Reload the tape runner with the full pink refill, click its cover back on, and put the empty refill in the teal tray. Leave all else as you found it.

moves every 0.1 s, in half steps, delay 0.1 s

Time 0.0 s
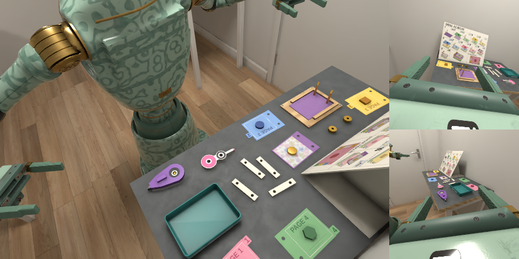C551 R405610304600507506508474404110e325609368 L581603447543506410410496457110e498619533

hold
Le499508496
L500500502e500520486
R500500500500500500460 L500500502500500500460e499528482
R504500501500498500460 L497502490502502500460e508520485
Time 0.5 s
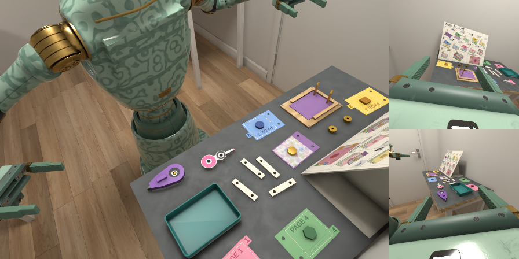C551 R405610304600507506508474404109e325608368 L581603447543506410410496457096e498621531

R510504501500496500460 L494506469504506501460
R516508500502494500460 L492510442508510503460
R524512500504492501460 L488516417510516503460
R533518499504488501489 L484520403512520504500e575482487
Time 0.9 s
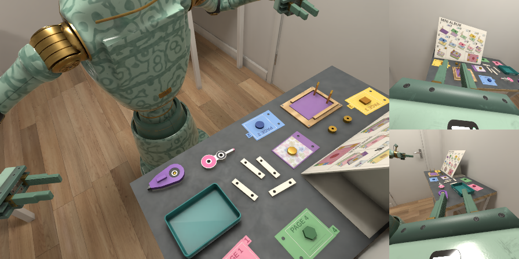C551 R407611304599507509511475404037e326608366 L580605440539510408408496461030e503622530

R538522500504486501500 L485520399512520502500e582480480
R544522500504484501500 L485520399512520502500e588468477
R547524499504484501500 L483520398514520502500e595458471
R547526499506484503500 L481520398514520502500
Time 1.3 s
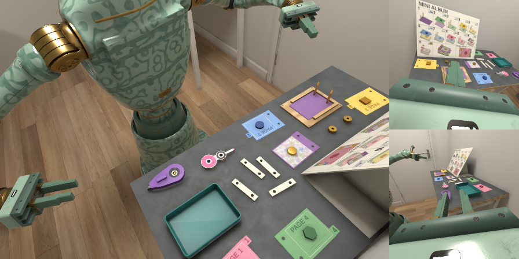C551 R417616304597507522523478405026e329606357 L576610415522520404403498477000e521617526

R545526498506484503500 L480520400514520502500
R540522500504486503500 L477518410512520500500
R534518501501488504500 L476516428510516499500e567446453
R530516504501490506500e521484465 L476514440508514499500e551466453
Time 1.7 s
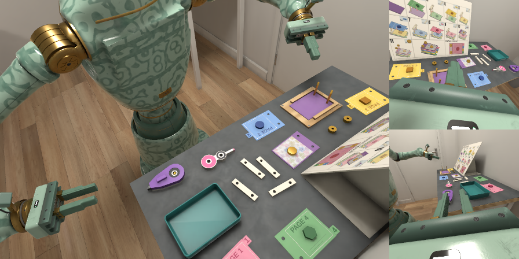C551 R426621303594507532533482407026e335603345 L572614396509528404400499490000e542604516

R532516505501490508500e523490469 L474514442510514499500e540496447
R536518505501490510500e526506474 L465518434512516500500
R537520507500490512500e529518478 L450520426512518500500
R537520511500490514500e527518482 L439520422512520498500
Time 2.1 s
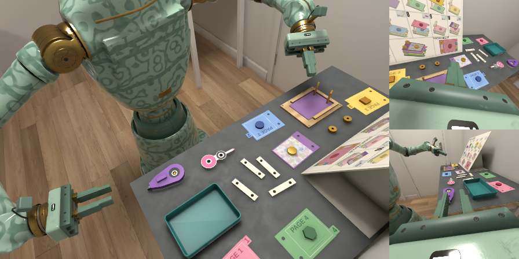C551 R435626304590514541543485411026e340602338 L564618380496537407400500504000e551604504

R534516513498492516500e523510483 L430520425512520498500
R530514515498494516500 L423520430512520498500
R526512516495496518500 L418518437510520497500
R522512517495496518500 L413518443510520497500
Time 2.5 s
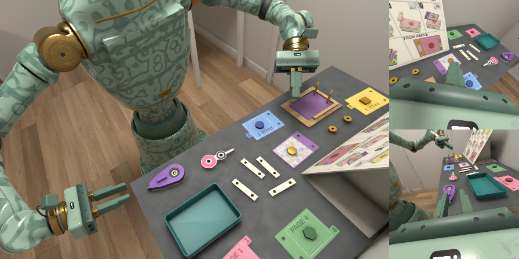C551 R441629307586523546549489413026e345605334 L550622365484545412402501518000e555613485

R520510517495498518500 L411518447511520496500
R518508517493498517500 L406516452511518496500
R516506516493500517500 L403514458510518497500
R514504516493500519500 L405514462510518497500
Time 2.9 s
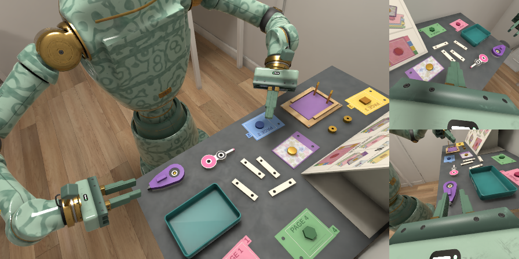C551 R447632311580538546552493415026e347604332 L527626352472554420406502534000e555618467

R512504516493500519500 L404514464509516495500
R512504518493502517500 L402516463509516495500
R512504518493502517500 L402514465509516495500
R512504516493500517500 L402514465507516495500
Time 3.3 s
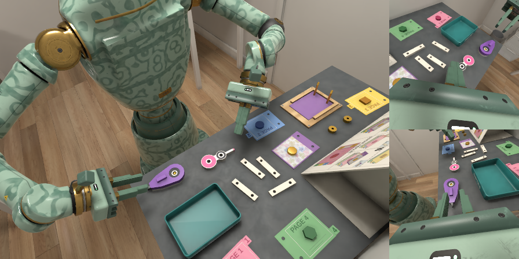C551 R450633315574551543552496415026e348601331 L506630343464560429411503546000e552619450

R512504516491500517500 L402514465507516495500
R512504518491502517500 L404514468509516495500
R512504518493502517500 L404512468509516495500
R510504516494500515500 L406512468507516495500
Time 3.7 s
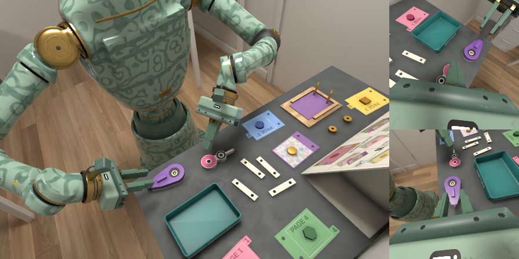C551 R452634318567563539552498414026e350601329 L484634336459566438418503557000e544619433

R508502511494500513500 L417510472507514495500
R507500509495502509500 L438508481505510497500
R505500507497500506500 L463504489502506498500
L484500496
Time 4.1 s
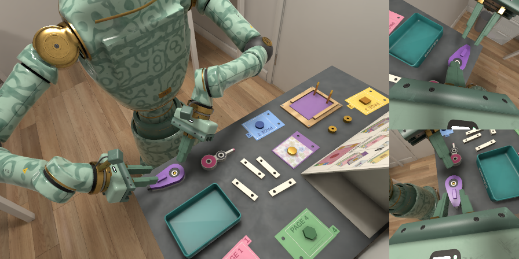C551 R454635320562570537551500414026e353601327 L469636331456570444424503564000e535617419

R500498502
hold
hold
hold
R509510507500504502500 L496506499500504500500
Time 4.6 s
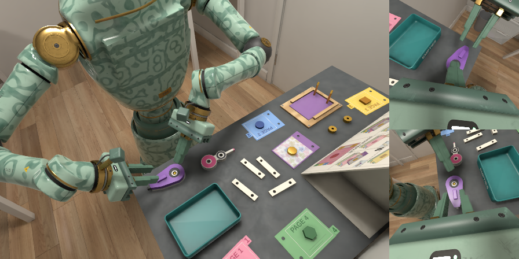C551 R454635321561570537552500414026e354601327 L467636330456571445424503565000e534616417

R516522513500506502500 L490514497500506500500
R520530515500506500500 L487522494500506500500
R520532517500506500500 L483528493498508500500
R514528512 L485526494498508500500
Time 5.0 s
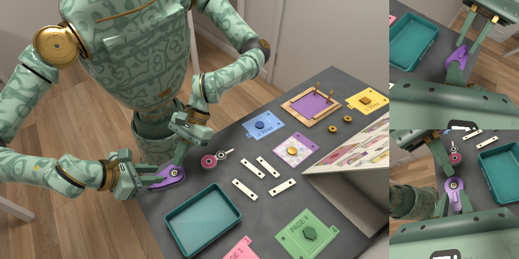C551 R457638322561571535549500413026e355604327 L466638329454571446426503567000e533618417

R509522507 L490520497
R503514505500502500500 L494516497500502500500
R500504500500502500474 L494514499e490514501
R498502500 L496512499
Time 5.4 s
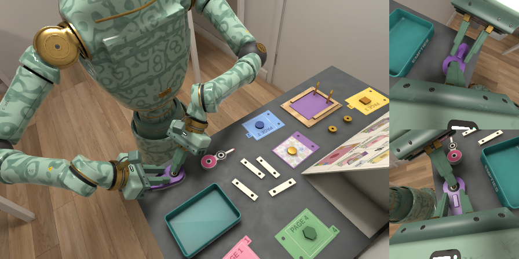C551 R460644325562571534547501412026e356607327 L463644328452571448429504571000e530620416

L498512498
R498504500
hold
hold
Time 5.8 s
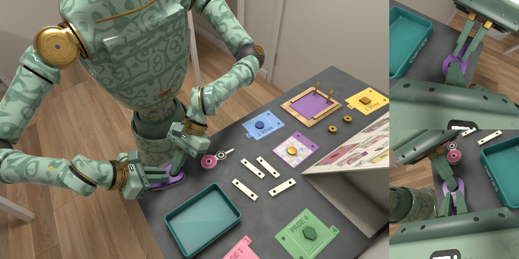C551 R460645325562571533547500412011e356607327 L462646328452570448430504571000e529621416

R500502500 L500510502
R498500500 L500514502
L500520502
L500526502
R500498500
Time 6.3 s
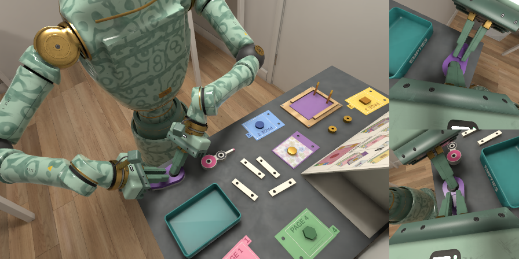C551 R460645325562571533547500412011e356607327 L462646328451569447430504571000e529622417

R500494500
R498492500
R498488500
R498486500
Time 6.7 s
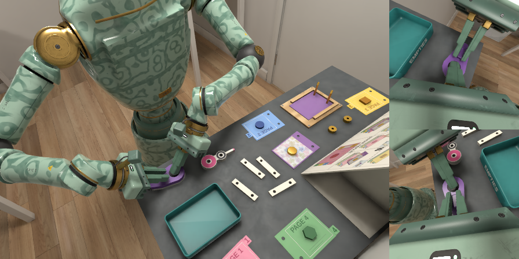C551 R460645325562571533547500412011e356607327 L462646328450569447430504571000e529622417

hold
R500496498
hold
hold
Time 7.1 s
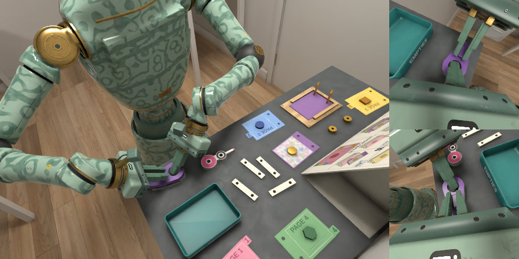C551 R460643325562571533547500412011e356607327 L462646328450568447430504571000e529622417

hold
L500506500
R498498498 L500482500
R498486498 L500454500502498498500
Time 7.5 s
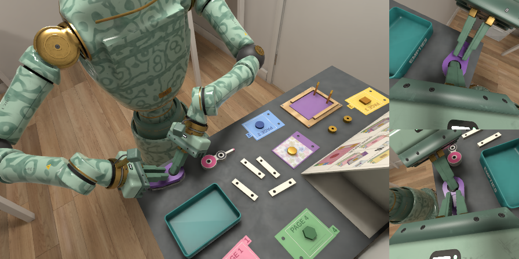C551 R460643325562571533547501412011e356607327 L462645328451570448430504571000e529622417

R498476498498502500500 L501440504502494500500
R497480479498512500500 L503460508504482501500
R494490459500522500500 L507486509504470499500
R490498446500528500500 L506498511504466501500
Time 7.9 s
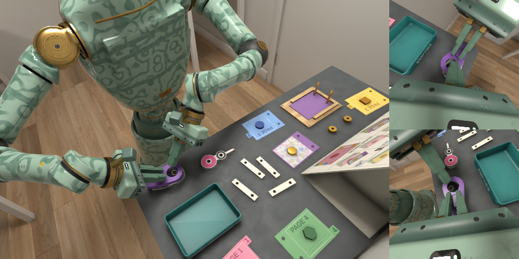C551 R459639321564571529541500409011e355605327 L463636329457571445423502563000e531617414

R490502442500530500500 L506500513504466501500e508490499
R493516452500524500500 L504500513504468501500e513474494
R495532467500518500500 L503498508504476501540e509474491
R496534483 L501500504502488500540e505484495
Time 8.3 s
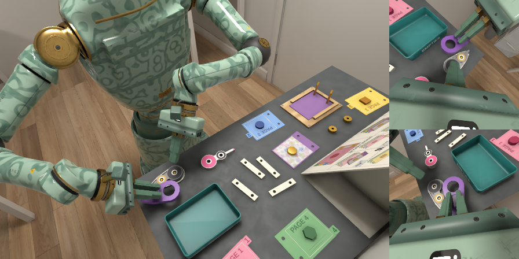C551 R458640311568571517524500403011e353603328 L464636331470572438411501545000e532615414

R499526496 L500500502500496500540
R500516502 L500500502500500500522
R500506502500500500515 L500500502
R500502500
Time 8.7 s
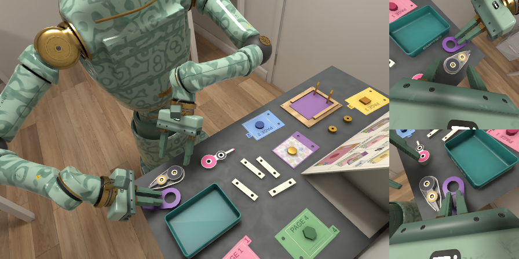C551 R457646308569571514520500402011e353605329 L464636331473573437408500540062e533613414

R500502500
R500502502
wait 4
L495512493500498500500e499496494
L492528487500496500500e496492489
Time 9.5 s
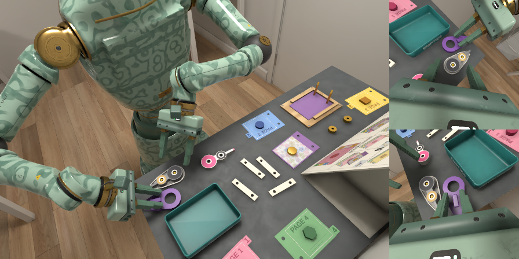C551 R457646308569571514520500402026e353605329 L465636331473573437408500540062e533613414

L490536484502496500500e494492489
L492536485e491496491
L496532489500498500500e492504497
L497524495
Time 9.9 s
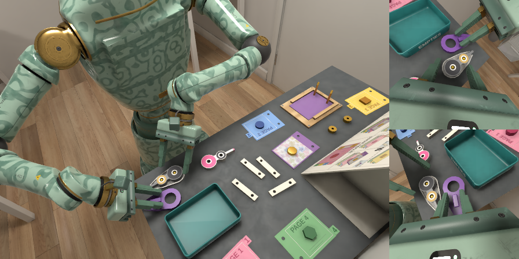C551 R457646308569571514520500402026e353605329 L463643328474573437407500538062e532611411

L498514500
L500506500500500500460
L500502500500500500460
L500502500500500500460
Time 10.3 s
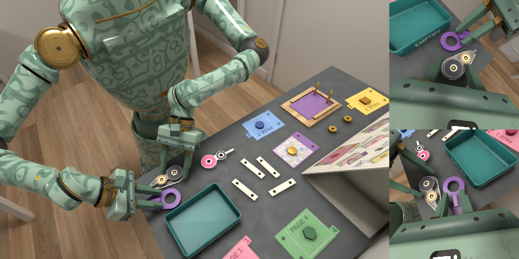C551 R457646308569571514520500402026e353605329 L462647327475573437407500537057e531613411

L500502500500500500490
L500502500500500500490
L500502500500500500490
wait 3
L500484500500500502500
L500464500
L504450501499500504500
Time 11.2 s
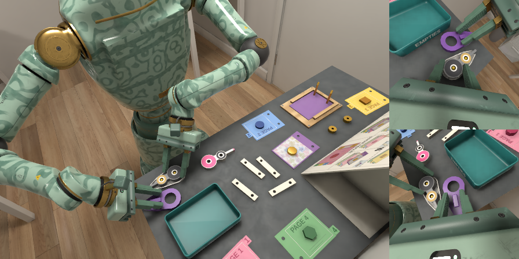C551 R457646308569571514520500402026e353605329 L463646327474573436407499537044e531613411

L512450504499498504500
L539458508500494502500
L565468512500490500500
L585472514500488500500
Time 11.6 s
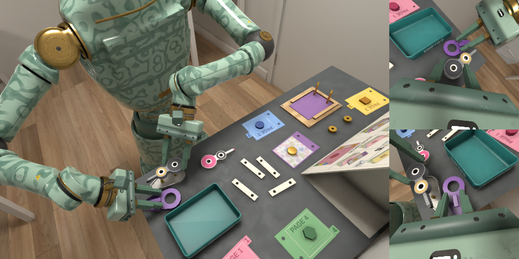C551 R457646308569571514520500402026e353605329 L467636328474572436406498535044e535608412

L596474518500486500500
L600474519500484498500
L598474518500484498500
L598476518500484498500
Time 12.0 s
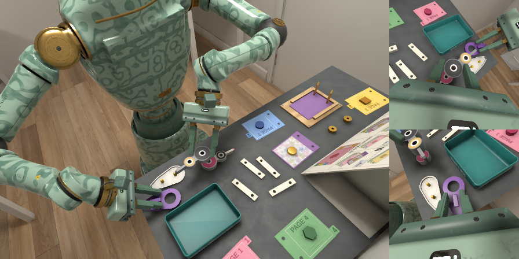C551 R457646308569571514520500402026e352605329 L487630331481572433403498525044e546604422

L598476518502484498500
L599476516502484498500
L598476518500484498500
L594476518500484498500
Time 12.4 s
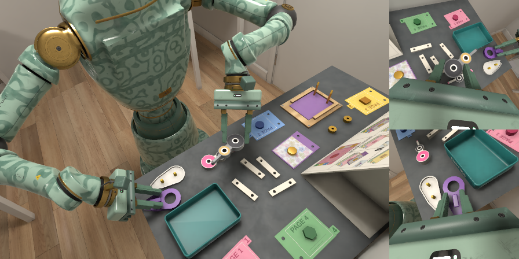C551 R457646308569571514520500402026e352605329 L506626335489573432401498514044e554599433

L588478517500486498500
L567482512500490498500
R500500502 L543488508500494498500
R500486502 L521494505
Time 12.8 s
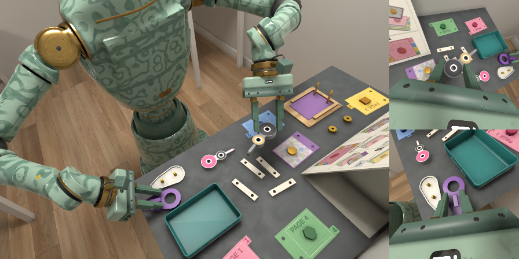C551 R457646308569571514520500402026e352605329 L527621338497573431400499503044e559596441

R501468504500498502500 L506498501500498500500
R514458512497488504500 L500498500
R527464524497476506500
R543478537497462508500
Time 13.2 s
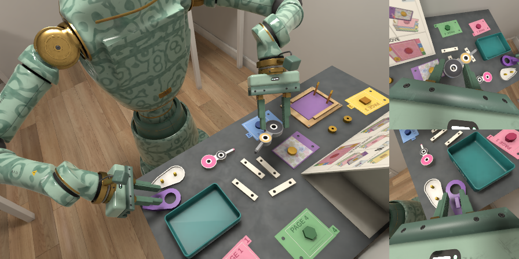C551 R458642309568572515522500402026e354604327 L531620339499573432400500501044e560595442

R554494544496452512536
R558500549494446511500
R558500549492446511500
R556500549490446511500
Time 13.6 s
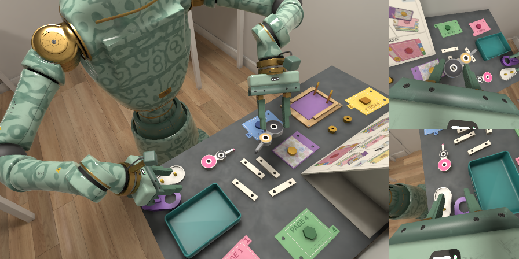C551 R470639319553577535555500417061e372608320 L531620339499573432400500501044e560595442

R556500547491446509500
R552500542491450507500
R547500537489456506500
R534500529491468505500
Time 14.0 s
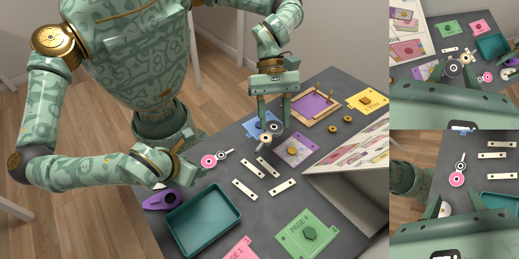C551 R482639329530583547584500446062e395605315 L531620339499573432400500501044e560595442

R521500519496480501500
R511500510498490500500
hold
hold
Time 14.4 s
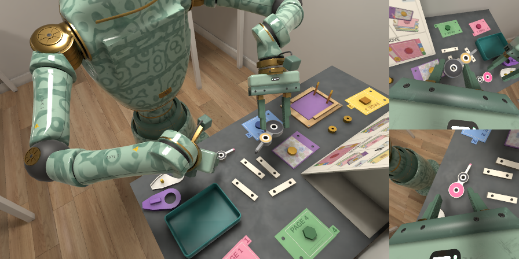C551 R488639333520586547592500462062e406602315 L531620339499573432400500501044e560595442

hold
hold
R505510507
R510520516
R512528518
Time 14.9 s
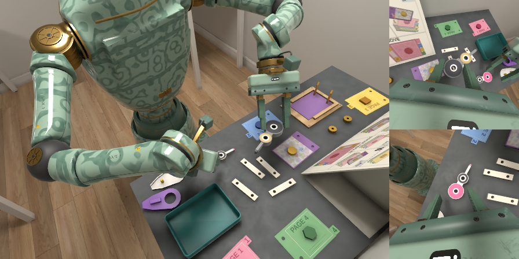C551 R488640334520586547592500461062e406602315 L531620339499573432400500501044e560595442

R512528518
R506526513
R503520507
R502512502
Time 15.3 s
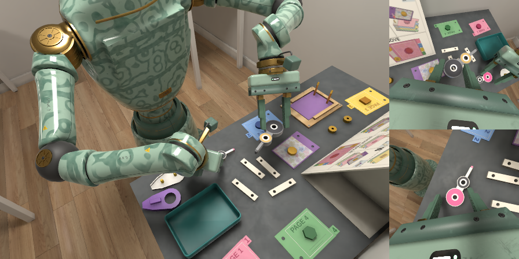C551 R490647338520586547592500461062e408606317 L531620339499573432400500501044e560595442

R500506502500502500460
R500502502500500500460
R500500500500500498460
R500502500500500500490
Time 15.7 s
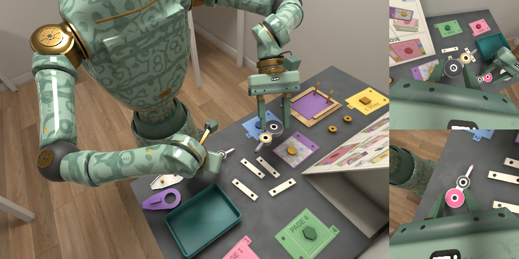C551 R491648338520586547592500461044e408607317 L531620339499573432400500501044e560595442

R498500502500500500490
R498500502500500500490
hold
R500500500
hold
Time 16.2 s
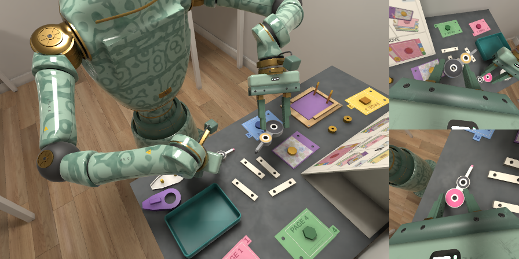C551 R491649338520586547592500461044e408607317 L531620339499573432400500501044e560595442

hold
R500482502
R500464502
R500450500
R498446500500502500500
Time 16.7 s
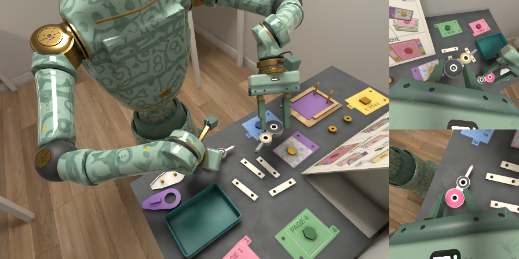C551 R491643338520586547592500461044e408605317 L531620339499573432400500501044e560595442

R498454500500510500500
R500466500500522500500
R500482500500538500500
R500496500500550500500e465530507
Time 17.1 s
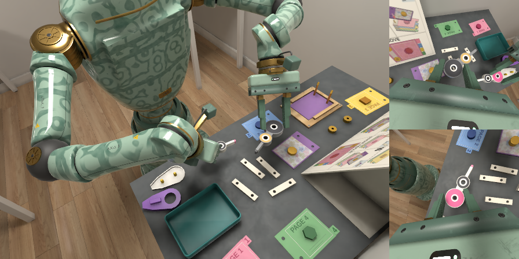C551 R491635337524586545588500453044e406602315 L531620339499573432400500501044e560595442

R498502498500558500500
R498504498500560500500
R496504497500560500500
R497502495500558500500
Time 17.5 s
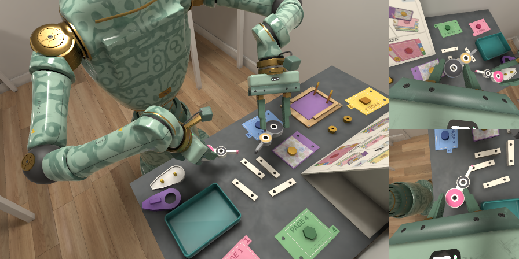C551 R490635337542586529557500418044e399608317 L531620339499573432400500501044e559595443

R495502495500560500500
R494504497500560500500
R493502495500560500500e495520507
R491502495500560500500e501514506
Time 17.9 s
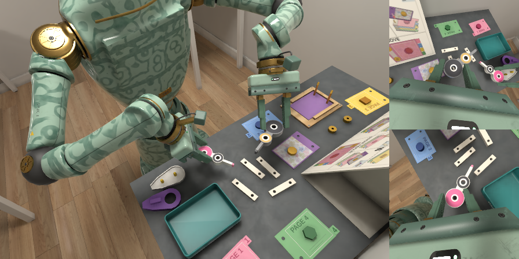C551 R490636336551586510520500402044e394611318 L531620339499573432400500501044e559595443

R489502494500562500500e505490495
R487504494500562500500e508466485
R485504494500560502500e515454480
R482502495500560502500e524428475
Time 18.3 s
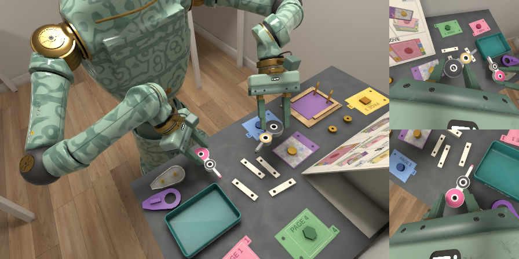C551 R487637334550585486474500404044e395610317 L531620339499573432400500501044e560595442

R480502497500560500500e534402473
R477502495500560500500e541400480
R475504494500560502500e546414489
R474502496500560502500e553432500
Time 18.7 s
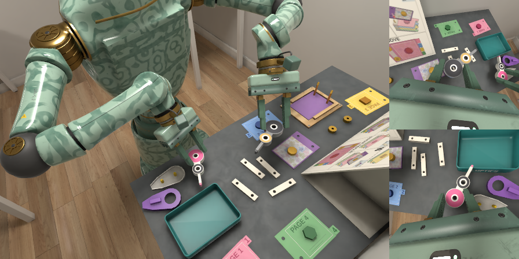C551 R483638333537585463429500429044e402591312 L531620339499573432400500501044e560595442

R474502498500562500500e552450506
R474502498500562500500e551454508
R472502500500560500500e549452511
R471502502502560500500e544454515
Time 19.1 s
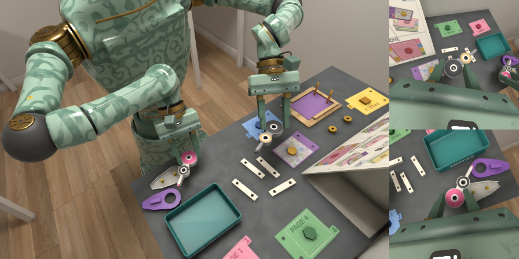C551 R477639332516585451405500468044e413579313 L531620339499573432400500501044e560595442

R471502502500560500500e540456516
R471502502500560502500e536462515
R473502502500558502500e529476512
R475502504500552500500e517496507
